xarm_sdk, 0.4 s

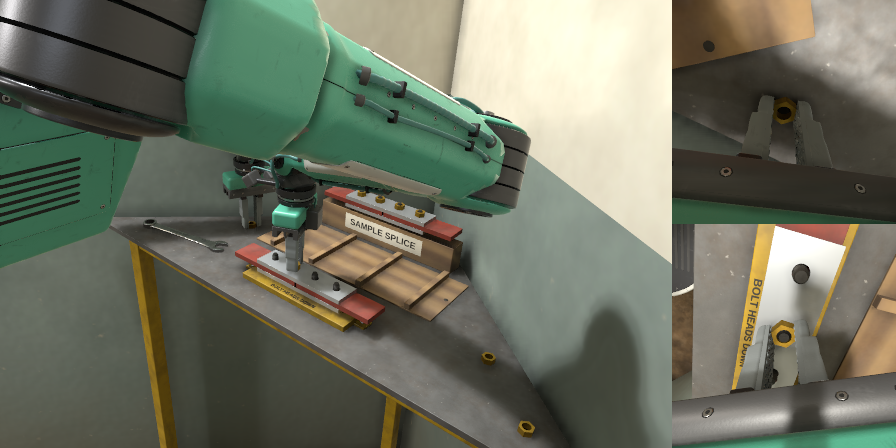R 523 28 911, -1 0 -100, 91 41 -1, 18. L 642 274 865, 0 -1 -100, -92 39 0, 18. Base. Camera -83 -532 1403, 71 55 -45, 63 -78 4
right.set_servo_cartesian([522.6, 27.7, 911.4, -179.4, -0.2, 114.2])
right.set_gripper_position(142)
left.set_servo_cartesian([641.7, 274.4, 865.2, -179.8, -0.3, -112.8])
left.set_gripper_position(142)
base.move(0.0, 0.0, 0.0)

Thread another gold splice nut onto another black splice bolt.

right.set_servo_cartesian([522.8, 26.9, 911.5, -179.7, 0.5, 62.6])
right.set_gripper_position(112)
left.set_servo_cartesian([641.4, 274.1, 864.8, -179.9, -0.3, -112.8])
left.set_gripper_position(112)
base.move(0.0, -0.2, 0.0)
